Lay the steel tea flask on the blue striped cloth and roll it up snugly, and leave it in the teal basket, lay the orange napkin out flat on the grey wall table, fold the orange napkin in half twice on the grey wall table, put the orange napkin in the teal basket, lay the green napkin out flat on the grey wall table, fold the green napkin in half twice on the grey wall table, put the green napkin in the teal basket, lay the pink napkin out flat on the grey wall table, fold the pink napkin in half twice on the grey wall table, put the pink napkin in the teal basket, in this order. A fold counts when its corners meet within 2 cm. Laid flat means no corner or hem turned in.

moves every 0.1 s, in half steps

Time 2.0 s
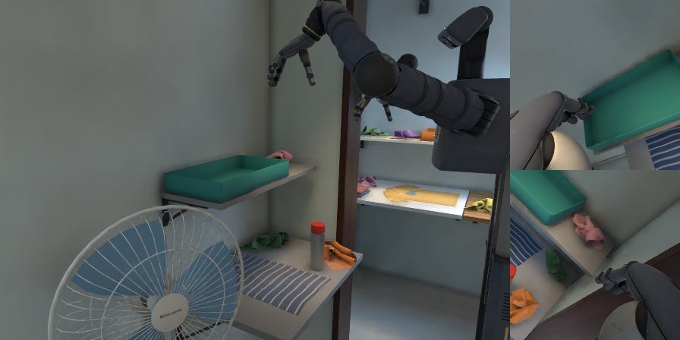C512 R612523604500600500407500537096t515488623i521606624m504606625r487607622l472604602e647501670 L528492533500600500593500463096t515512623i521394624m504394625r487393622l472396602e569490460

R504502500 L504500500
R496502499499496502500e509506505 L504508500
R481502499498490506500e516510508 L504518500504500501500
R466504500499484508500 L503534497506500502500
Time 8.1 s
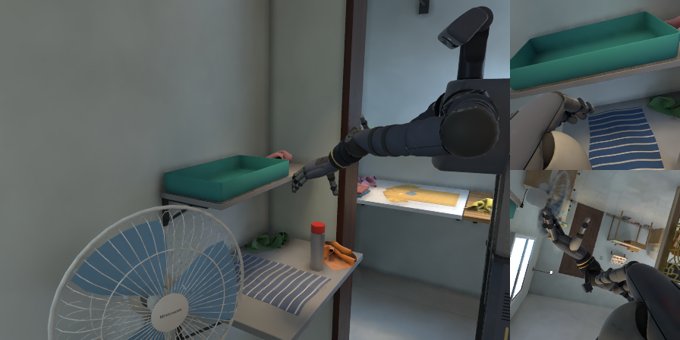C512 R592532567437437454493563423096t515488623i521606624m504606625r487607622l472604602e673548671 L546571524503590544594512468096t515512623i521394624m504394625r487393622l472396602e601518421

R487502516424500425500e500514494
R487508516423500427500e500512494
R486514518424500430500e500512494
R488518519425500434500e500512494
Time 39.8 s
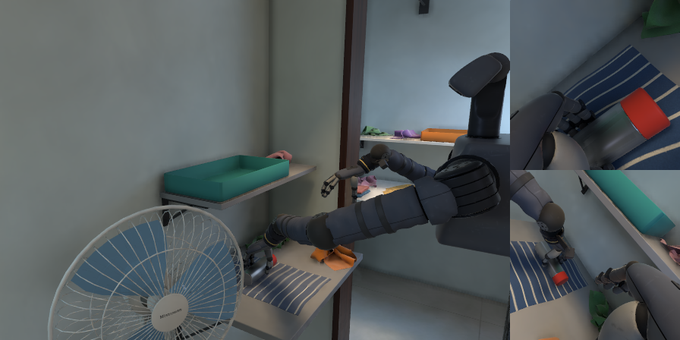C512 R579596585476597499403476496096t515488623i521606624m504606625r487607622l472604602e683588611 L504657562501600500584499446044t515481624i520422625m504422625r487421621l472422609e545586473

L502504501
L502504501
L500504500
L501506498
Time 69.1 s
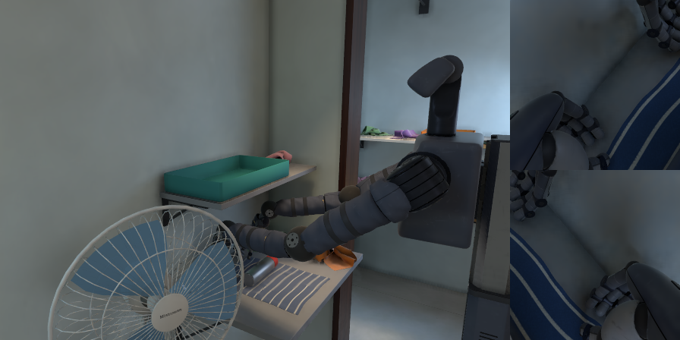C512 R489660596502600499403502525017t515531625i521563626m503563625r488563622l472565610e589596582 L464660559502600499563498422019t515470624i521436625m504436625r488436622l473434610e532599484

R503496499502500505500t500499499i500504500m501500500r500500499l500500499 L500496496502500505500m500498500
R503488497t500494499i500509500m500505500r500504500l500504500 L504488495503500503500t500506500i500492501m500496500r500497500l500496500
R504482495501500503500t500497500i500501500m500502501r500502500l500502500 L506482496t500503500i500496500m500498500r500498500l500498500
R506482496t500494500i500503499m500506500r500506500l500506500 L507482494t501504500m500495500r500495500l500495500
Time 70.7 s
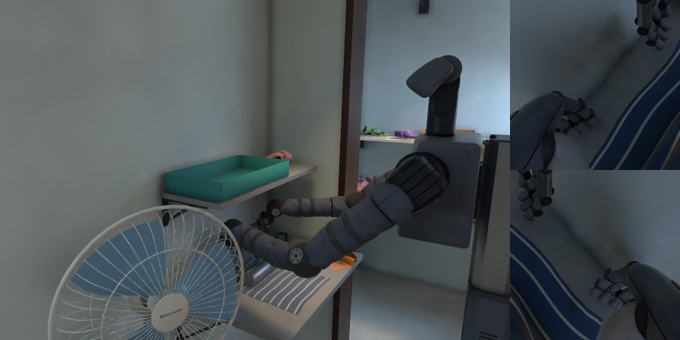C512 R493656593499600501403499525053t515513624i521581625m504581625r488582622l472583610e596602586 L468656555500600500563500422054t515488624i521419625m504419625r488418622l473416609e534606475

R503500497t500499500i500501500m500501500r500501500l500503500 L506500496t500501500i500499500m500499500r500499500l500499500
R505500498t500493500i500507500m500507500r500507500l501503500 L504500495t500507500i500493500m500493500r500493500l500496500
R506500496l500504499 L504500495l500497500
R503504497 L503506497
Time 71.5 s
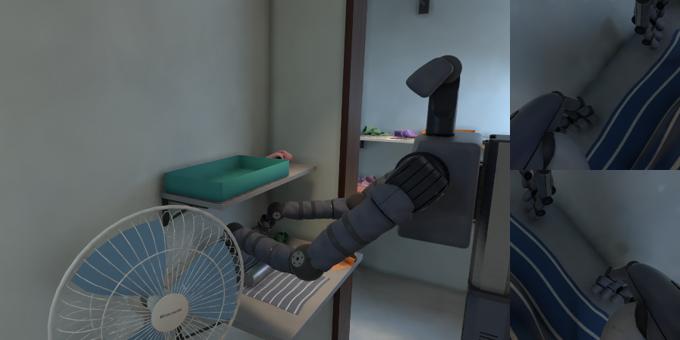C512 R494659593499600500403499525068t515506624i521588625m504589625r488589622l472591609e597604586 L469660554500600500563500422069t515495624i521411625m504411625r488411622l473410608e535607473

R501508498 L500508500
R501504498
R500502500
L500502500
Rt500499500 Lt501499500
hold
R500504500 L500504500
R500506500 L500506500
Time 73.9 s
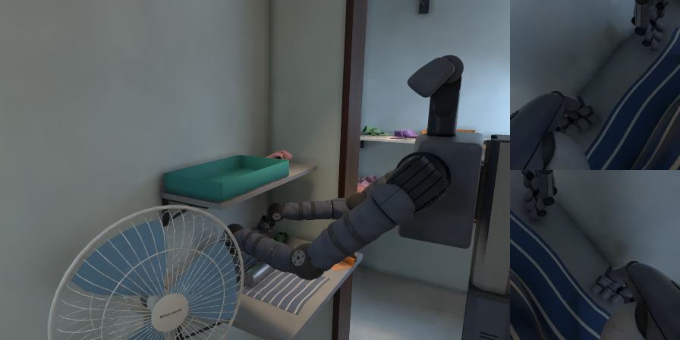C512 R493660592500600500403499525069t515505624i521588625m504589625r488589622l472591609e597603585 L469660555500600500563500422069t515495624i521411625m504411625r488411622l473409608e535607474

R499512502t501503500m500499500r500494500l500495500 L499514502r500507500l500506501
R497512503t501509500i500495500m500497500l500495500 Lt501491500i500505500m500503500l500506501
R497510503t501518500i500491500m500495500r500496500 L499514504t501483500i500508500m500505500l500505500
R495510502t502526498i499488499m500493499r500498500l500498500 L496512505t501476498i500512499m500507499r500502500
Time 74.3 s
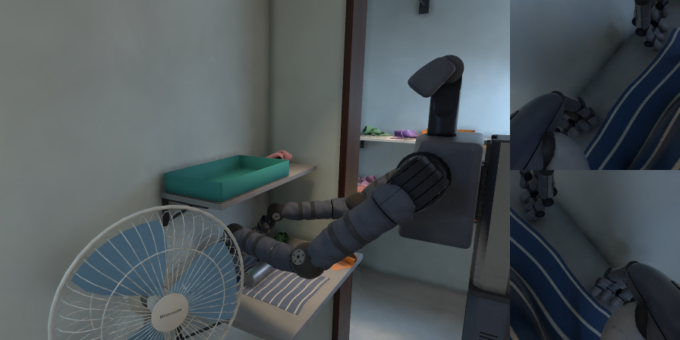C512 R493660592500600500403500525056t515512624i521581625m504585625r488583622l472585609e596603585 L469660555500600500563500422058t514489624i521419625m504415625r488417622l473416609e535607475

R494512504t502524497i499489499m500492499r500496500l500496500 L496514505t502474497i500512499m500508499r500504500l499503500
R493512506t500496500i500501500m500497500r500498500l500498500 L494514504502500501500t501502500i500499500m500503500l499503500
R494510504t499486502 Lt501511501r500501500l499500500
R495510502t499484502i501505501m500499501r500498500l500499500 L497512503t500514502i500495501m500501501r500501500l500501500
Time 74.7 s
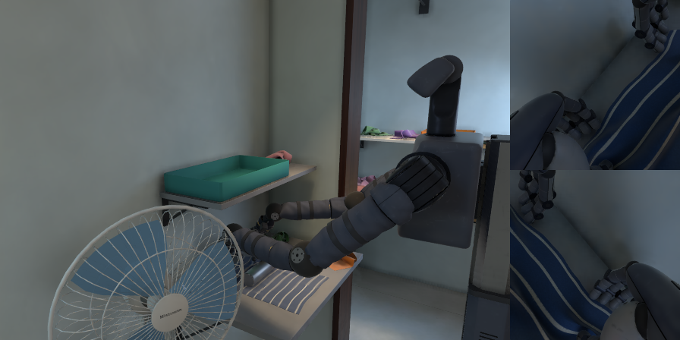C512 R491660593499600500403499525045t515519624i521579625m504580625r488581622l472582609e595602584 L468660556499600501563501422044t515479623i521421625m504420625r488420622l472418609e534606476

R497512503t499487501 L497514501t500512502
R499512504t500494500i500499500l500497500 L498516499t500507501i500501500r500502500
R499514504t500501500r500495500l500495500 L498516499t501499500i500502500r500505500l500505500
R497514503t500501500m500499500r500499500l500498500 L497518501t501491499i500505500m500502500
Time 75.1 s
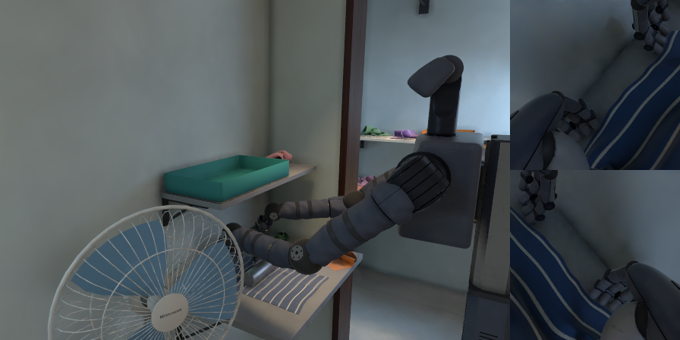C512 R491660593500600500403499525050t515514624i521579625m504579626r488577622l472578609e593601583 L468660557499600501563501422046t515483624i521422625m504421625r488424622l472422609e534605477

R497514503t500505500i500495500m500496500r500497500l500498500 L497516501t500497500m500505500l500503500
R494514504m500495500r500496500l500497500 L497516503502500501500t501491499m500503499r500503500l500503500
R494514504501500503500i500495500m500495500 L494516504t502480496i500509498m500506498r500504500l500504500
R494514504i500495500m500495500r500496500l500496500 L494516504t503469492i499515497m500508498
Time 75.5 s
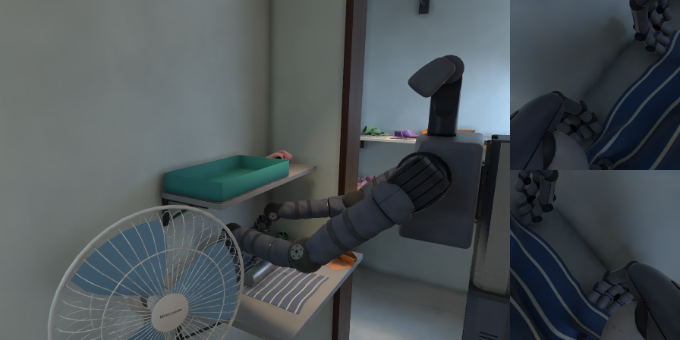C512 R490660593499600501403499525044t514514624i521573625m504573625r488573622l472575609e593600583 L467660557499600501563501423026t515470622i521430624m504428624r488428622l472426609e534605478

R494514504t501506500r500497500 L496516505t503472492i499514497m500508499r500503500l500503500
R494514504t501511499i500496499m500498499r500495500l500495500 L497514503t502485495i500511498m500507499r500505500l500505500
Rt502525495i500490497m500495498r500495500l501495500 Lt500499501i500505500m500505500r500507500l500507500
Rt503534491i499485496m500492497r500496500 Lt499506504i500502501m500502501r500506500l500506500
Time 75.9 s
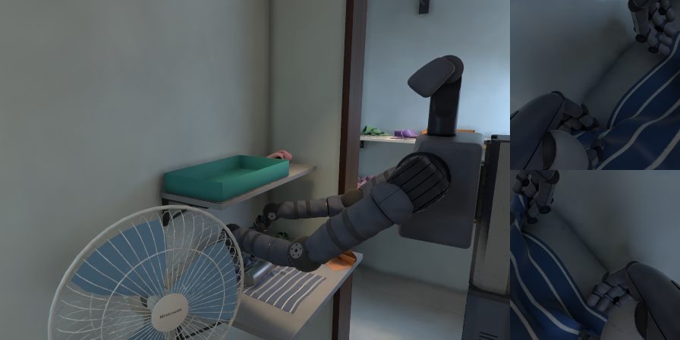C512 R489660594499600501403499525023t515529622i521564623m504568624r488567622l472569609e592599582 L467661558499600502563502423002t517454618i520439623m504436623r488435622l472433609e534604479

Rt503526493m500492498r500496500l500496500 Lt499508504i500501501r500505500l500505500
Rt501510497i500493499m500494499r500495500l500495500 Lt499508503i500499501m500500501r500504500l500504500
Rt500497502i500499501m500497501r500494500l500494500 Lt499507502m500500501r500504500l500504500
Rt499493503i500500501r500494500l500494500 Lt499506502i501497501
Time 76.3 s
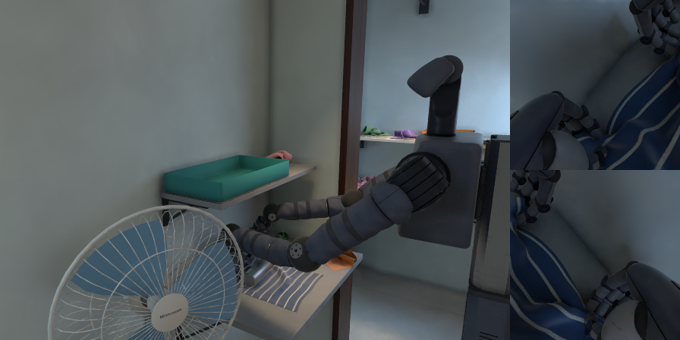C512 R489661594498600501403498525004t517541619i521558623m504561623r488561622l472563609e592600582 L466661559498600502563503423009t516461622i520440624m504436624r488440622l472438609e534604479

Rt499492504i500501502m500499502l500495500 Lt500506502m500500501
Rt499492503r500496500l500496500 Lt500506502i500497501
Rm500499501 Lt500507502i500497501
Rt499495502r500497500l500497500
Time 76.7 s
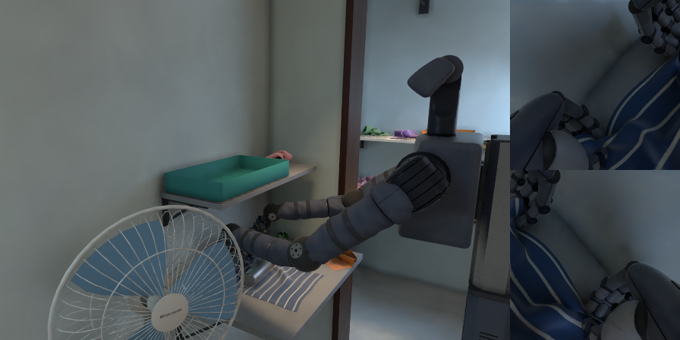C512 R489660594498600501403498525008t516536622i521558624m504560625r488556622l472557609e592600582 L466660559498600502563503422011t516463622i521438624m504436625r488441622l473439609e534604479

Rt499495502
Lm500499501
hold
Rt499494502i500503501m500502501r500503500l500504500 Lt499507502r500498500l500498500
Rt499493502i500505501m500504501r500508500l500508500 Li500497501r500495500l500495500
Ri500506501m500505500l500509500 Lt499507502r500494500l500494500
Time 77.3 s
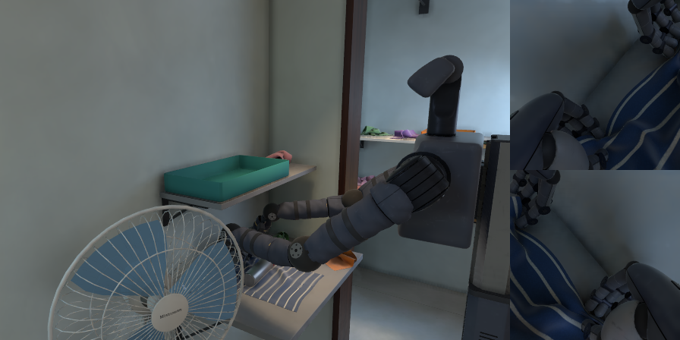C512 R489660594498600501403498525012t515535623i521561625m504562625r488560622l472562609e592600582 L466660559498600502563503422013t515464623i521437625m504436625r488438622l473435609e534604479

Rt500493502r500507500l500507500 Lt499508502l500496500
Rt500492502i501504500 Lt499509502
Rt500497501i500499500r500495500l500495500 Lt500502502i500502501m500504501r500505500l500505500
Rt501508498i500493498m500497499 Li500503501
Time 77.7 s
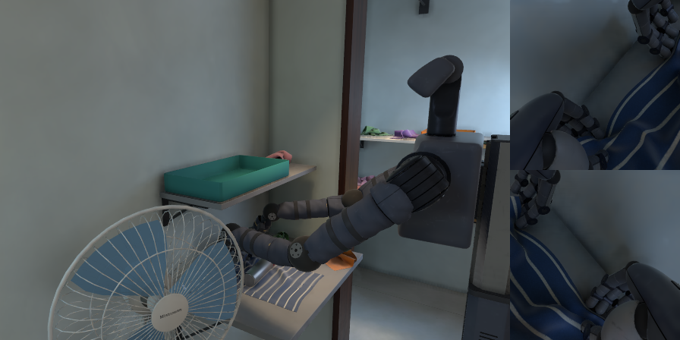C512 R489660594498600501403498525015t516534623i521564625m504565625r488562622l472564609e592600582 L466660559498600502563503422013t515465623i521438625m504437626r488437622l473435609e534604479

Rt502519494i499487496m500494498 Lt500503501i501500500m500501500r500506500l500506500
Rt503526489i499484494m500492497 Lt501489496i500508497m500504498r500506500l500506500
Rt502519491i500489496l501499500 Lt502480492i499513495m500507497
Rm500495499r500499500l500498500 Lt502480493
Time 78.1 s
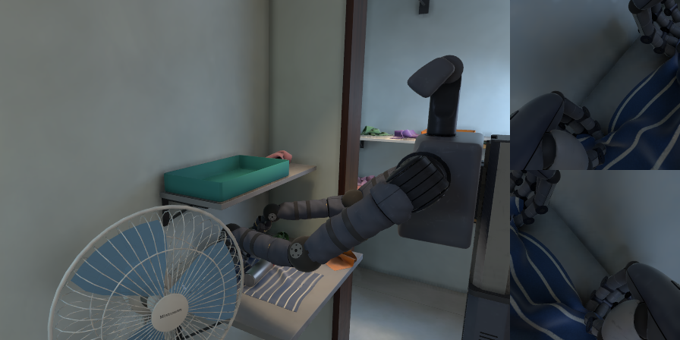C512 R489661594498600501403498525000t516544621i521558624m504560623r488558622l472561609e592600582 L467661559499600502563502422000t516457621i521443623m504444623r488444622l473442609e534604479

Rt503519491i500487496m500495499r500498500 Lt503480491i499512496m500506498
Rm500494498l500498500 Lt503480490
Rt502520491i499485495m501494498r500498500l500498500 Lt503479490i500514495m500503499r500501500l500501500
Rt502521490m501493498r500498500l500498500 Lm500504499r500502500l500502500
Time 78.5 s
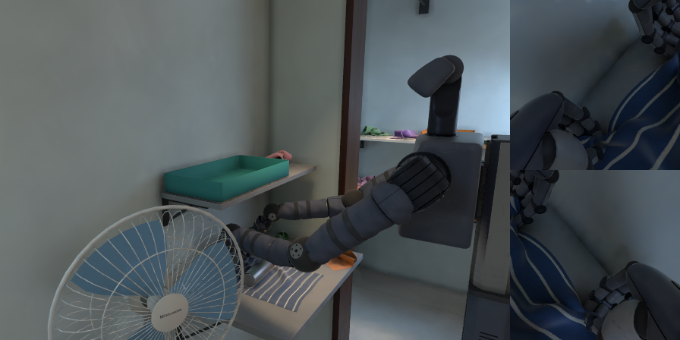C512 R489660594498600501403498525000t516544621i522558625m504558624r488556622l472558609e592600582 L466660558499600502563503422000t516456621i522443624m504446623r488445622l473443609e534604479

Ri498485494r500498500l500498500 Lt503479490i499515495
Ri498484494m500493497r500498500 Lt503479489m500504498r500502500l500502500
Rt502522489m500493497l501498500 Lt503478489i498516494m501504498
Rt503522489 Lm501504499r500502500l500502500
Ri499483494m500493497r500499500l500499500
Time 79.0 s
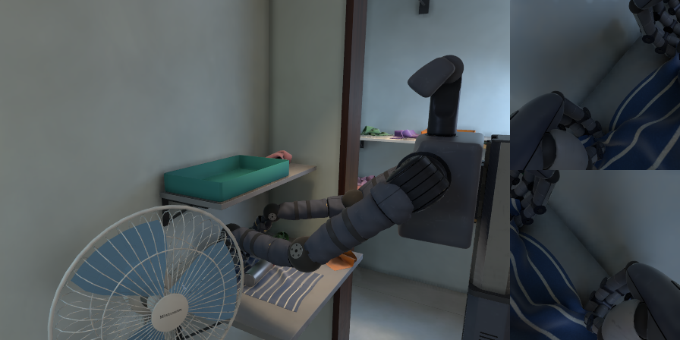C512 R489660594498600501403497525000t516544621i521558625m504558624r488554622l473555609e592600582 L466660558498600502563503423000t516455621i522443625m504447623r488448622l473446609e534604479

hold
Rt503523489m500492497 Li498517494m500505498
Ri500482493r500499500l500499500 Lt503477489
R500510504t504524488 L500512500i498517493
R503502503500502496500r500499500 L501506498496500499500t504476488i499517493m500505498r500501500l500501500
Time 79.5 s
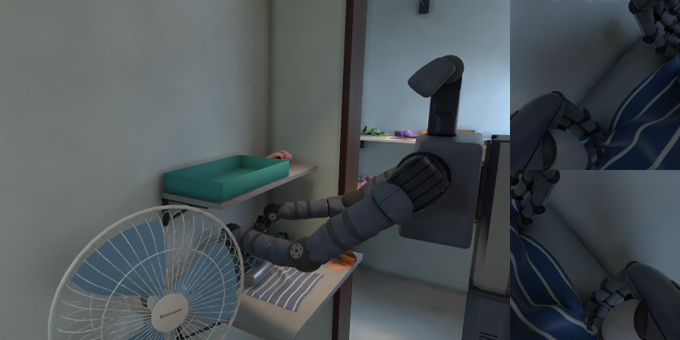C512 R489660594498600501403497525000t516544622i520558625m503556625r488552622l472554609e592600583 L467660558499600502563502422000t515455622i521443625m504448624r488448622l473446609e534604479

R504494500l500499500 L503498497496498500500i499518493
R508482495503500503500i499481492m501492496r500499500 L508486495499500504500t504476487r500502499l500502500
R514472492505500508500 L516474491503500508500m501506497
R520468488507500509500t503524488 L520468488506500511500t504477488i496519492
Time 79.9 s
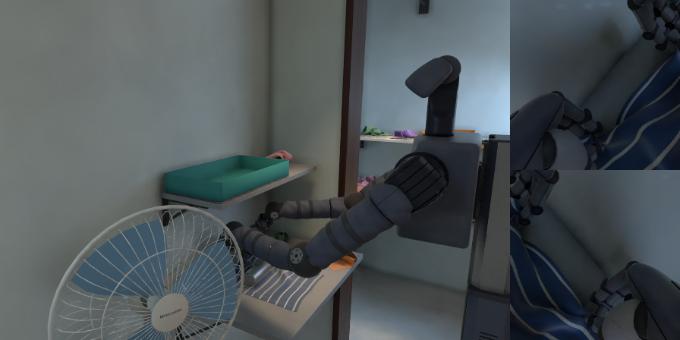C512 R491657593496600503404496526000t515544622i520558626m504556624r488551622l472553609e596603585 L468657557496600502563504423000t515453621i523444626m504448624r488450621l473448609e535607475

R520468486509500510500 L520468486508500512500r500501500
R521472485508500512500 L521470485508500512500
R520478486506500511500 L520478486508500512500t506477488
R512488492503500508500 L512488492
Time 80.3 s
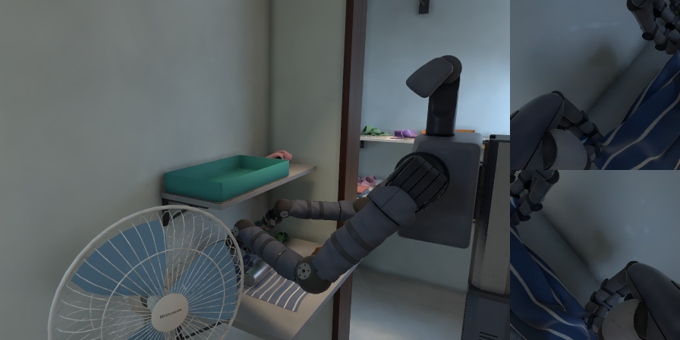C512 R495650590488599509404486526000t515544622i519558626m504556624r488551622l472553609e604609587 L472651554486599508563515423000t513453621i517442626m504448624r488451621l473449609e538613466

hold
R499502502
hold
hold
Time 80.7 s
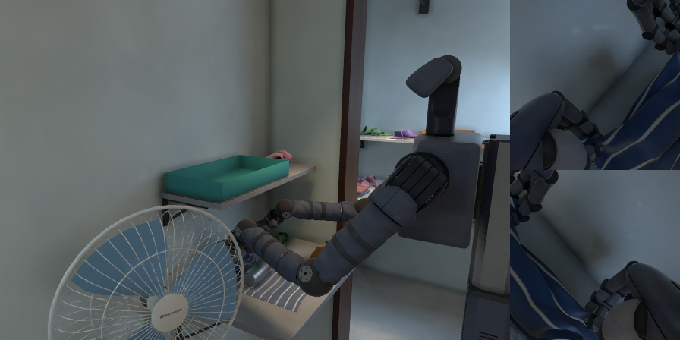C512 R495650590486599509405484525000t515544622i519558626m504556624r488551622l472553609e605609588 L473651554486599508562515423000t513453621i517442626m504448624r488451621l473449609e539613465

hold
R506494496502500501500 L505492498501500503500
R511486494503500503500 L511486494503500503500
R521480491504500506500 L518480488504500506500
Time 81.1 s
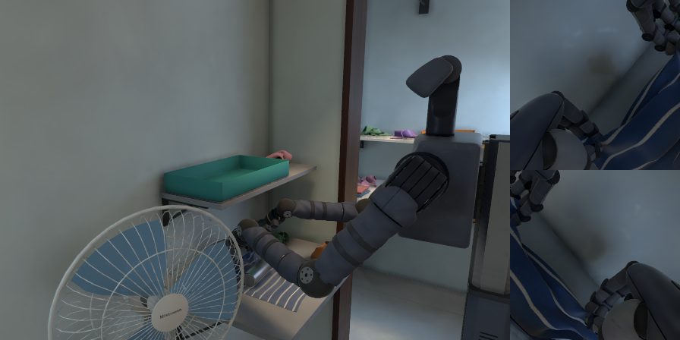C512 R496649589485598510405483525000t515544622i519558626m504556624r488551622l472553609e607610588 L474649554485598509562517424000t513453621i517442626m504448624r488451621l473449609e539614463

R527476487503498508500 L523474485505500508500
R528476483505498508500 L526474482506502507500
R531480482505500508500 L527478480506502507500
R531484480505500508500 L529482481505500508500
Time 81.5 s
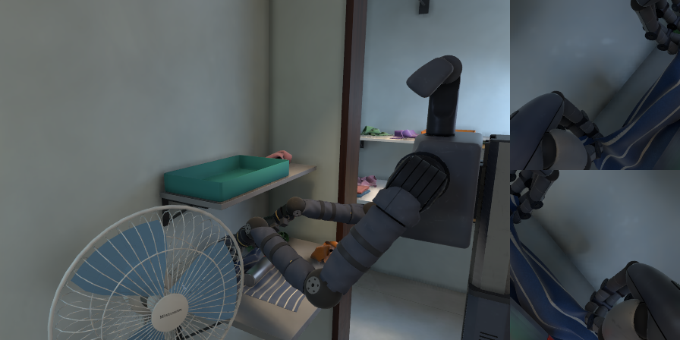C512 R502643586479597514406476524000t515545622i519559626m504556624r488551622l472553609e614614589 L479643550479597514560524424000t513453621i517442626m504448624r488451621l473449609e543617456

R531484480505500508500 L531484482505500508500
R531484480505500508500 L531486480507500509500
R531488480507500509500e533514502 L532488478507500509500
R532492478507500509500 L535492477505500510500
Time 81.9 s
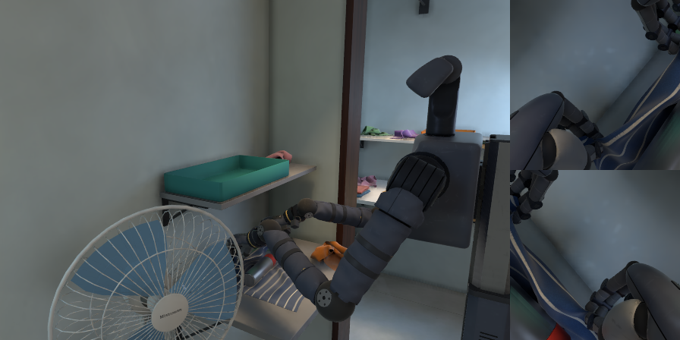C512 R509640582472594518408468522000t515545622i519559626m504556624r488551622l472553609e622618589 L486640546472594519559532426000t513453621i517441626m504448624r488451621l473449609e549621449

R535496477507500509500 L534496479506500511500m501507497
R535502477506500511500 L534502479508500512500
R535506477508500512500 L535506477508500512500
R534512479508500512500 L535510477508500512500
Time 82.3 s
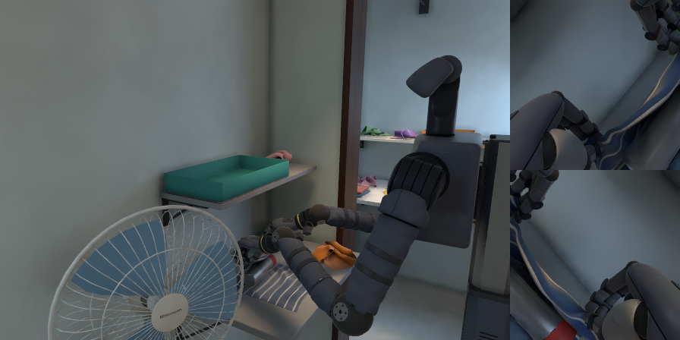C512 R516640577464590524411459520000t515545622i519559626m504556624r488551622l472553609e631622587 L493640541464590524555541428000t514453622i517441626m504448624r488451621l473449609e558624441

R532516478508500512500 L532514478508500514500
R530518479508500512500 L531518480506500511500
R529520481506500511500 L531522482505500508500l500501500
R527526485505500508500 L525526484505500508500
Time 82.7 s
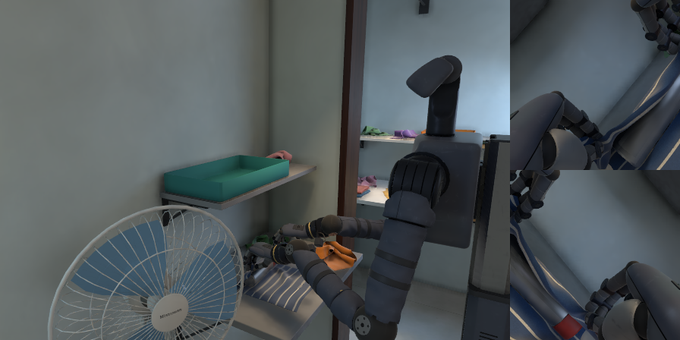C512 R523643572456585529415450518000t515545622i519559626m504556624r488551622l472553609e640626582 L500643537456585528551550430000t514453622i517441626m504448624r488451621l473449609e569627435

R523532485505500508500 L523532485505500508500
R518536488504500506500e527508487 L517536489504500506500
R513536490503500503500 L514536492502500505500
R508530497 L508530497501500503500
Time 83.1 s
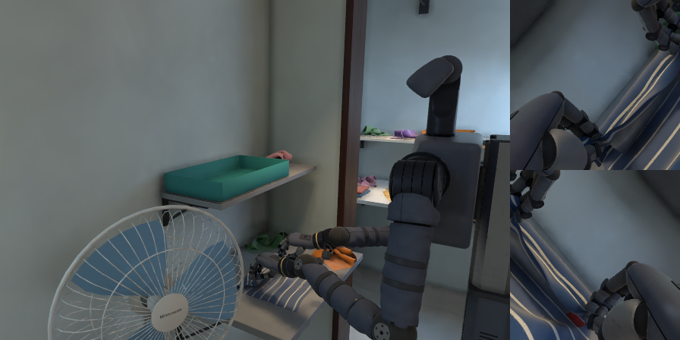C512 R527651570452582531417446516000t515545622i519559626m504556624r488551622l472553609e646628579 L504651534452582531549554432000t514453622i517441626m504448624r488451621l473450609e578629433

R503522499 L503522497
R500510500 L501512498t504479490i503520492m501506498
Lt503487494i503515494m501503498
Lt502489496i501514495m500503499
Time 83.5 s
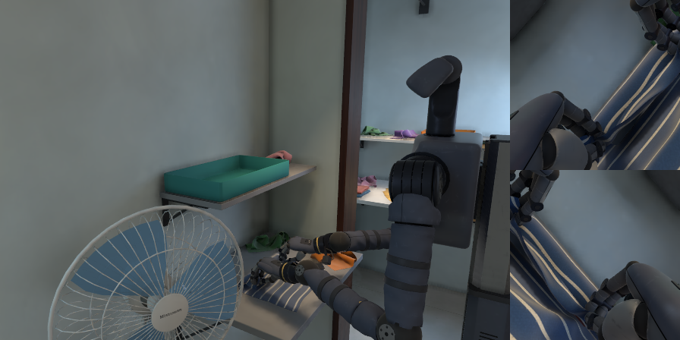C512 R527654570452582531418446516000t515545622i519559626m504556624r488551622l472553609e647629578 L504654534452582531549555432000t517453622i523442626m504448625r488451621l473450609e580629433

Lt500488495
Lt501488495i498515495m500504498
Lt501487494
L497498501t501486494i499516494
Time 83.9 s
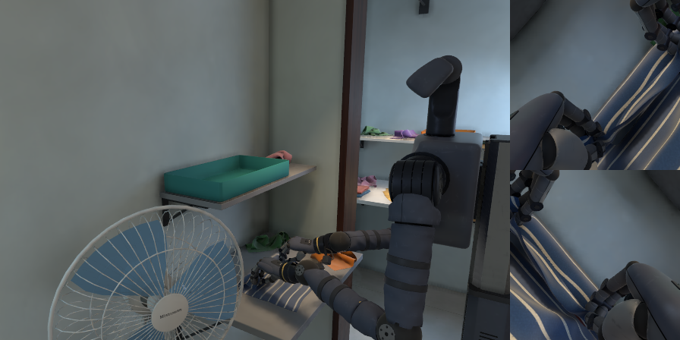C512 R527654570452582531418446516000t515545622i519559626m504556624r488551622l472553609e647629578 L504654534452582531549555432000t516453622i522442627m504448625r488451621l473450609e580629433

Lm501504498r500501500
Lt501485493i498516494
Lt501484493i497517494m500505498
Lt501484492m500505497
Lt502483492i498518493m500505497
Lt502482491m501505497l500501500
Rt503521490i501481493m501493497 L501500498t502484493i499517494l499500500
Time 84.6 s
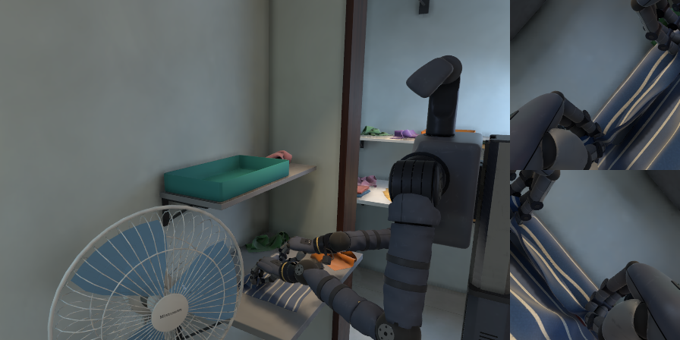C512 R527654570452582531417446516000t515545622i519559626m504556624r488551622l472553609e647629578 L504654534452582531549554432000t515453622i520442627m504449625r488452621l473450609e580629433

R503498499t502510496i501488496m500496499r500503500l500503500 L501500496t501494497i500511496m500500499r500496500l499496500
R504498500t500495501i500498498m500502500r500507500l500506500 L501500496t500508501i500501498m500494500r500493500l499489501
R504500500t500489502i499502499m500503500r500507500l501506500 L503500497t499512502i500498499m500492501r500493500l500491500
R504500500t500485502i499505499m500506500r500508500l501507500 L504500495t499515502i500496498m500490501r500492500l500491500
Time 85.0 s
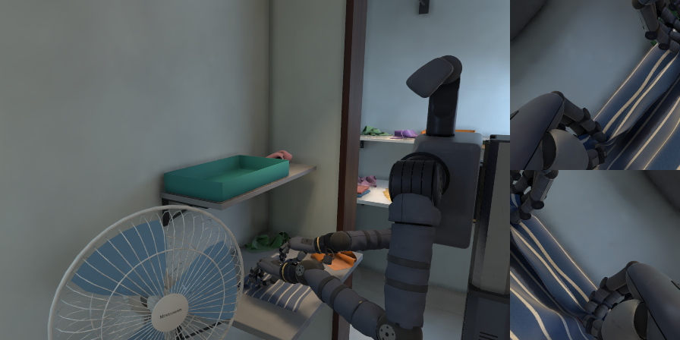C512 R528653570452582531417446516005t515538623i521558625m504558625r488558622l473559609e648629578 L505654533452582531549555432005t515462624i521442626m504442625r488445621l472441610e580629433

R505500498t500489502l500506500 L502500494t499511502r500491500l501494499
R505500498t500493501i500506501m500505501r500506500l500507500 L502500494t500507500i500495500m500494500r500491500l500493500
R504500500m500503500 L503500497m500497500
R506500500t500496500i500504500m500505500r500505500l500505500 L503500497t500504500i500495501m500496500r500494500l500495500
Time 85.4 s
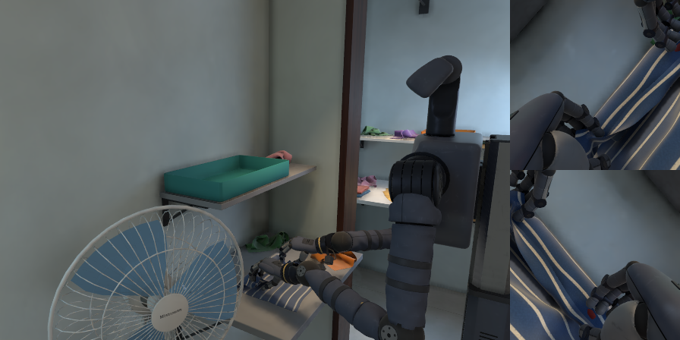C512 R529653569452582531418446516021t515529625i521565626m504564625r488565622l473567609e649629578 L505654532452582531549554432020t515471624i521436625m504435625r488435621l472433609e581629431

Ri500503500 L503498497t500503500m500497500
R504500500t500498500m500502500 L501498496
Rr500501500l500501500 L501500498
hold
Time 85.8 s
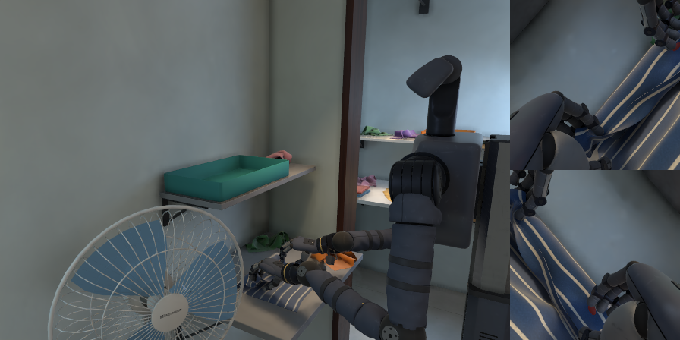C512 R530653569452582531418446516026t515526624i521567625m504567625r488568622l473569609e650629578 L506653532452582531549554432026t515474624i521433626m504433625r488432621l473430609e581629431

hold
hold
hold
R509490493t500499500i500501500m500501500r500501500l500501500 L511488494t500501500i500499500m500499500r500499500l500499500
R520476486t500497500i500503500m500503500r500503500l500504500 L520476486t500504500i500496500m500496500r500497500l500496500
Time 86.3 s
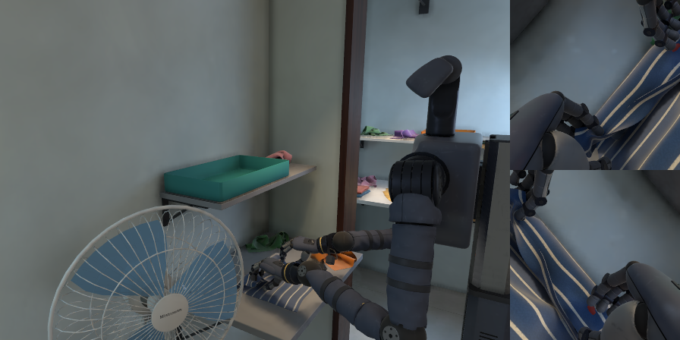C512 R531653569452582531417446516026t515526624i521568625m504567625r488568622l473570609e650629578 L506652531452582531549555432026t515474624i521433626m504433625r488432621l473430609e582629430

R530462484496496499500r500503500 L525464484501498498500r500496500
R535452488493492495500t500497500i500503500m500503500r500503500l500503500 L524456488502496494500i500497500m500497500
R536448507488486491500t500497500i500503500m500503500r500503500l500502500 L516454498504496491500t501505500i500495500m500496500r500495500l500496500e494496493
R536448525484482487500t500497500i500503500m500503500r500503500l500503500 L509458510507494488500t501504500i500497500r500497500e486500508
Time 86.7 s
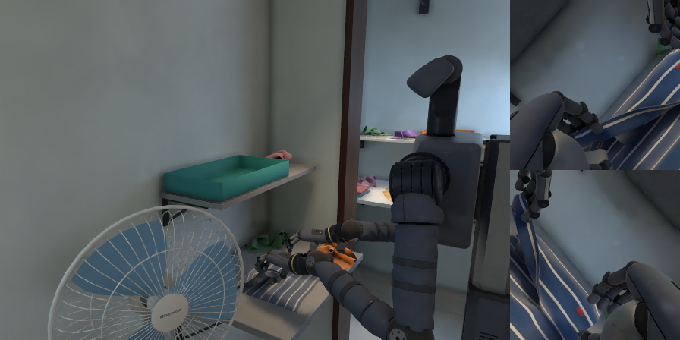C512 R538643567453585524415449514034t515523624i521571625m504571625r488572622l472574609e655626585 L511643529454583532552554434035t515478624i521428626m504428625r488427621l473426609e583628427

R539452539482480486500t500497500m500503500r500503500 L508464518508492486500t500506500i500494500m500494500r500494500l500494500e493506523
R539454548482480486500t500497500i500503500m500503500r500503500l500503500 L511468521506492485500t500503500i500497500m500497500r500497500l500497500e500510532
R536452551484480485500t500497500 L513472522505492487500t500507500i500493500m500494500r500494500l500494500
R532452549487478484500t500497500i500503500m500503500r500503500l500503500 L513480522504490489500t500503500i500497500m500497500r500497500l500497500
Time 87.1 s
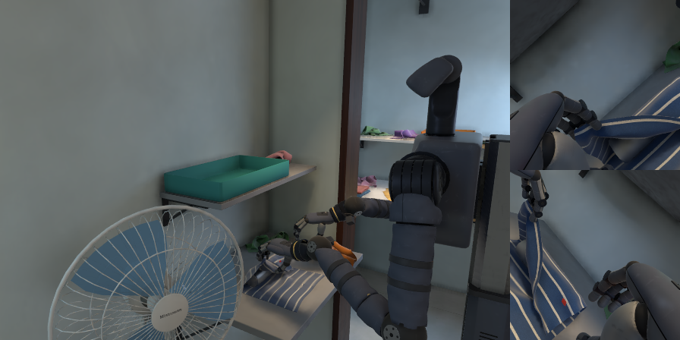C512 R547633576461592506408460506041t515519624i521575625m504575625r488575622l472577609e660611606 L514637533461586533562551440047t515484624i522422626m504422625r488422621l473420609e583630434

R528450549492476482500t500497500i500503500l500503500 L506486528503488493500t500508500i499493500m500493500r500493500l500495500
R528450549497476480500t500497500i500503500m500503500r500503500l500503500 L501488535500486496500t500503500i499497500m500497500r500497500e507512559
R528450549501476481500t500497500i500503500m500503500r500503500l500503500 L499492540497484497500t500508500i500492500m500492500r500492500l500494500e490508558
R526452549501478481500t500497500i500503500m500503500r500503500l500503500 L494492543496484499500t500503500i500497500m500497500r500497500l500496500e482506557
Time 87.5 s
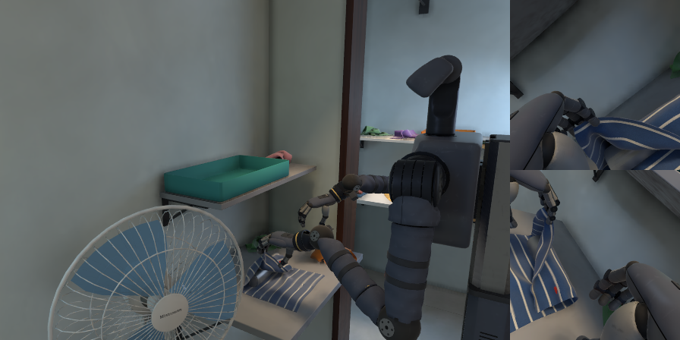C512 R554622586474596498404474489048t515516624i521578625m504578625r488579622l472581609e663590622 L515634541462588529570548447060t515490624i521416626m504416625r487415621l473413609e584632446

R522460538499482485500 L494496536498486499500t500507500i500494500m500494500r500494500l500496499e482502547
R515472527500486489500 L495498528498490499500m500496500r500496500l500496499e485500533
R508486514500492494500 L499498514
R503496503
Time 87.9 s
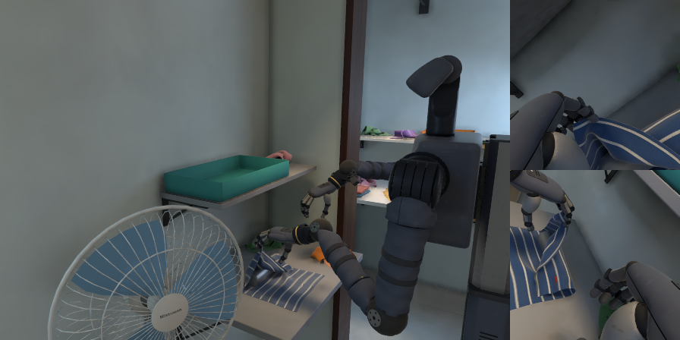C512 R558616593482598496404482479052t514514624i521580625m504580625r488581622l472583609e664580627 L514633547460588525574547452072t515497624i521410626m504410625r487409621l473410609e581632454

hold
hold
hold
L500502489500500496500i500499500m500499500r500499500e490498487
L503506475497500492500t500502500i500498500m500498500r500498500l499497499e480496475
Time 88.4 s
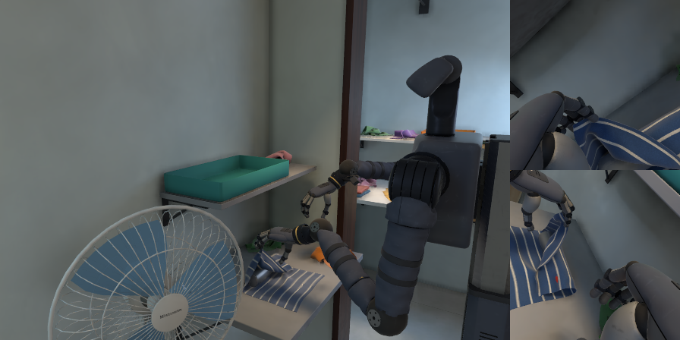C512 R558616593482598496404482479052t514514624i521580625m504580625r488581622l472583609e664580627 L514634546462589525575546452073t515497624i521410626m504409625r487409621l473409608e580632453

L506510464494500489500e473494464
L507516455491500486500t500503500i500497499m500497500r500497500l499496499e478494462
L507522454488500482500m500498500r500498500l500498499
L506526457486500480500t500503500i500496500m500497500r500497500l500497499
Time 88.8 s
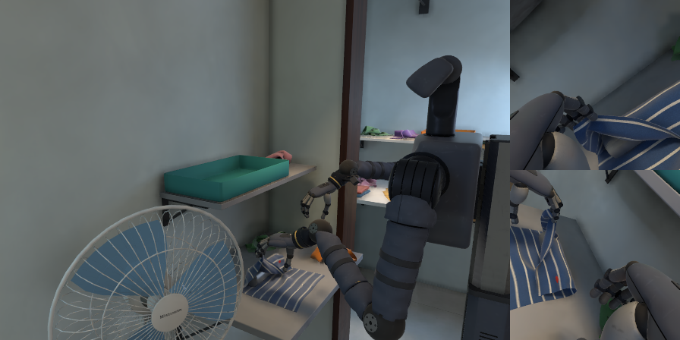C512 R558616593482598496404482479052t514514624i521580625m504580625r488581622l472583609e664580627 L516637536471594519579534449079t515500624i521407625m504406625r487406621l472406607e576631445

L506530464488500480500
L504534467488500480500t500503500i500497500m500497500r500497500l499495498
L505538472486500480500t500503500i500498500m500497500r500497500
L503542475486500480500t500504500i500496500m500496500r500496500l500496498
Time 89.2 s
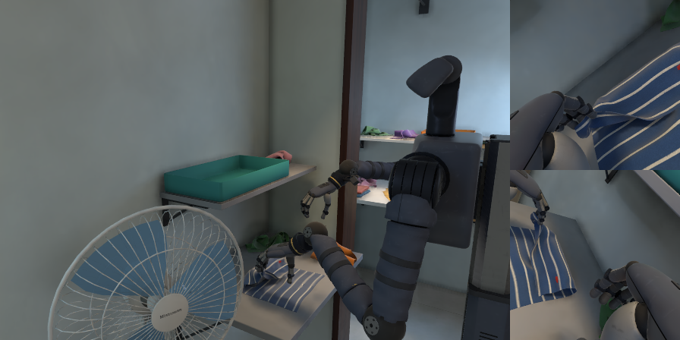C512 R558616593482598496404482479052t514514624i521580625m504580625r488581622l472583609e664580627 L517645529486599510583517447086t515504624i521403625m504403625r487402621l472402606e575630442

L505548482488500482500t500504500i500496500m500495500r500495500l500497498
L504548489489500483500t500503500i500497500l500497498
L505540493492500486500t500503500i500497500m500496500r500496500l500497498
L504528495495500492500
